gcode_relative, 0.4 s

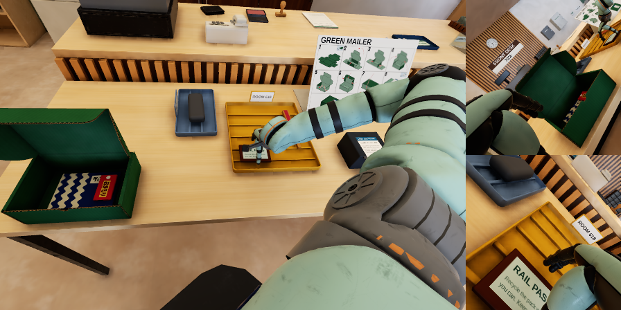R 383 -440 812, 0 0 -100, 80 -60 0, 81, tips 13 -11 103, 18 89 104, 4 90 105. L 431 301 983, 23 -32 -92, -53 75 -40, 81, tips 13 10 103, 17 -89 104, 3 -89 105. Base. Head -41 46. Camera 120 -52 1355, 42 -45 -79, -64 -76 9

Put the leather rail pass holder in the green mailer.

T1 G91 G1 X0.6 Y0.2 Z-9.6
T2 G91 G1 X-0.1 Y0.0 Z0.0
